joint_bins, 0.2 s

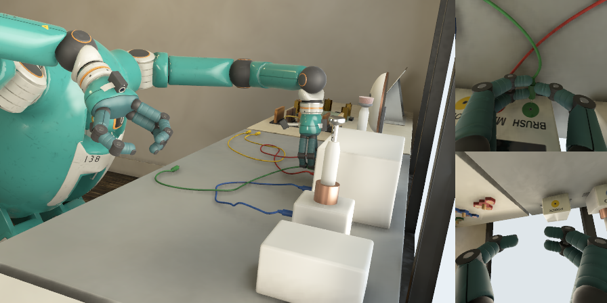R joints 79 117 -40 140 56 -67 -4, 509 -381 1003, 78 -25 -57, 30 95 1, 37, tips 0 -28 129, 12 27 130, -12 27 130. L joints 109 57 -68 72 90 -86 -51, 654 207 856, 11 -7 -99, 0 100 -7, 4, tips 0 13 131, 12 -7 131, -12 -9 132. Torso joints 362. Base. Camera 872 -971 1189, -35 90 -25, 92 38 8

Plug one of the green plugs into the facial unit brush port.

128 128 128 128 128 128 128 74 128 128 128 128 128 128 128 128 128 130 121 128 112 127 127 119 0 128 128 128 128 128 128 128 128 128 128 128 128 128
